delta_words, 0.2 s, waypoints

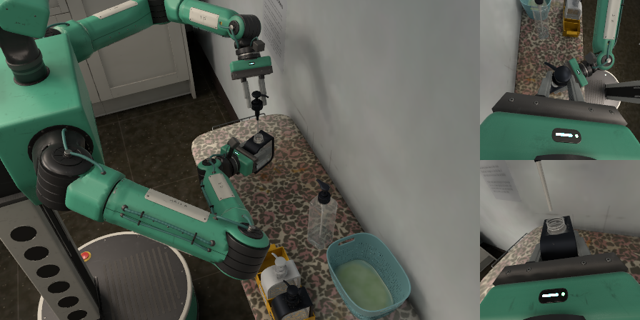R 0 1031 1044, 68 20 71, 72 0 -69, 50. L -6 861 1046, 12 76 -64, -98 -1 -20, 31. Base. Camera 1882, -4 72 69, 100 6 0

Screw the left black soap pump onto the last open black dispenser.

R right 0 close 10 L right 0 close 10 B500500500
